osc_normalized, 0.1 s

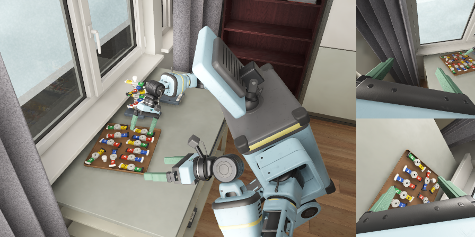R 515 -316 167, 37 39 -84, 75 41 52, 110. L 467 247 474, 84 -42 -33, -52 -78 -34, 110. Base. Camera 494 882 1140, -10 -79 -61, -99 13 0

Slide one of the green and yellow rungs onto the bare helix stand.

[-0.013, -0.100, -0.103, -0.148, 0.001, 0.070, -1.00, 0.000, 0.000, 0.000, 0.000, 0.000, 0.000, -1.00, 0.000, 0.000, 0.000]
